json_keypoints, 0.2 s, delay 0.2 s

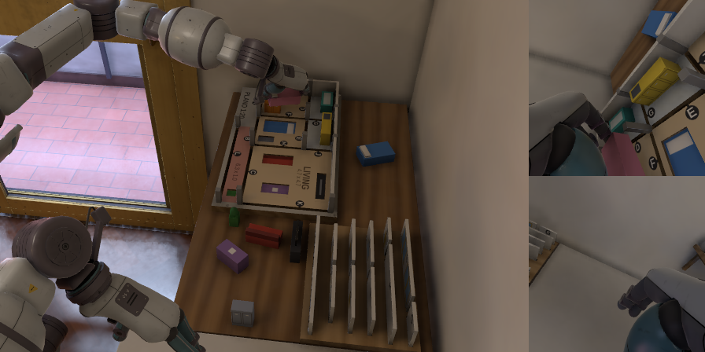R 651 -74 250, 0 0 -100, 100 -5 0, 119, tips 21 -14 152, 30 130 154, 6 130 155. L 574 838 106, -32 47 -82, -85 -52 4, 58, tips 22 -5 153, 22 -112 155, 9 -55 79. Base. Camera 947 -425 1042, -23 68 -70, 95 33 0
{"right": {"points": [650.5, -73.6, 369.9, 581.7, -70.5, 249.6, 720.5, -77.8, 250.2], "thumb": [21.3, -13.5, 151.9], "index": [29.9, 129.6, 153.6], "middle": [5.7, 130.3, 154.5]}, "left": {"points": [612.9, 781.5, 205.0, 541.2, 817.8, 107.8, 607.4, 858.1, 105.0], "thumb": [21.5, -5.4, 153.3], "index": [21.7, -111.6, 154.8], "middle": [8.9, -55.1, 79.1]}, "base": [0.0, 0.0, 0.000]}

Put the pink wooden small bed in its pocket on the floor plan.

{"right": {"points": [650.7, -73.5, 369.8, 581.8, -70.6, 249.5, 720.7, -77.9, 250.1]}, "left": {"points": [571.3, 858.8, 177.4, 520.3, 915.9, 79.9, 580.8, 932.0, 77.8], "thumb": [23.0, -27.2, 152.9], "index": [22.7, -89.6, 154.8], "middle": [8.9, -56.1, 78.1]}, "base": [-0.1, 0.1, 0.000]}
